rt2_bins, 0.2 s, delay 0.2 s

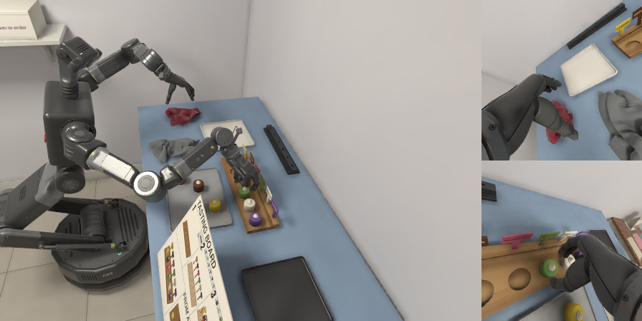R 624 -505 905, 0 0 -100, 62 -79 0, 55, tips 15 12 125, 24 81 126, 6 81 126, -10 40 66, -21 39 59. L 505 -9 1021, 0 0 -100, -100 0 0, 96, tips 15 12 123, 21 -106 124, 4 -106 125, -13 -107 122, -28 -104 102. Base. Camera 209 -1259 1770, 34 67 -66, 91 -40 7

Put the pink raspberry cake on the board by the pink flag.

0 111 141 128 128 128 135 100 128 128 128 128 128 128 128 128 128 128 128 128 128 128 128 128 128 128 128 128 128 0 128 128 128 128 128 128 128 128 128 128 128 128 128 128 128 128 128 128
